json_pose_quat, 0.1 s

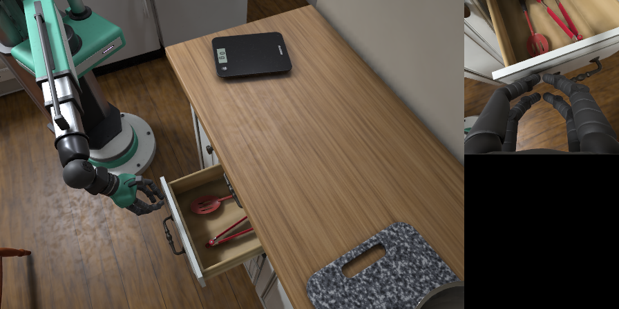R 732 -204 686, 45 41 -79, 67 -74 0, 2, tips 18 -9 146, 18 10 146, -18 9 147, -18 -9 147. Camera 1153 -372 1601, -32 41 -85, 79 62 0
{"arm": {"position": [0.732, -0.204, 0.686], "rotation": [0.117, -0.882, -0.342, -0.302], "gripper": 0.002, "thumb": [0.018, -0.009, 0.146], "index": [0.018, 0.010, 0.146], "middle": [-0.018, 0.009, 0.147], "ring": [-0.018, -0.009, 0.147]}}

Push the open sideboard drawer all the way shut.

{"arm": {"position": [0.750, -0.170, 0.687], "rotation": [0.118, -0.881, -0.342, -0.304], "gripper": 0.004, "thumb": [0.019, -0.009, 0.146], "index": [0.018, 0.010, 0.147], "middle": [-0.018, 0.010, 0.147], "ring": [-0.018, -0.010, 0.147]}}
